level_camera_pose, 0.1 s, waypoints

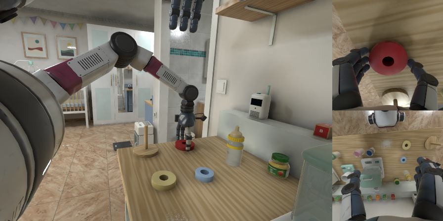R 59 -106 278, 0 100 0, -37 0 93, 126, tips 0 -75 145, 23 74 147, 0 74 147, -23 74 147. L 98 301 699, 0 100 0, 11 0 -99, 90, tips 0 56 145, 23 -51 147, 0 -52 147, -23 -51 147. Camera 324, 1 21 98, 100 -3 0
R515474320500600500463500593126t500500500i500500500m500500500r500500500 L525575425500600500511500401090t500500500i500500500m500500500r500500500

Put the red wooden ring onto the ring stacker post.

L525576425499600500511500401074t500498501i500509500m500505500r500509500
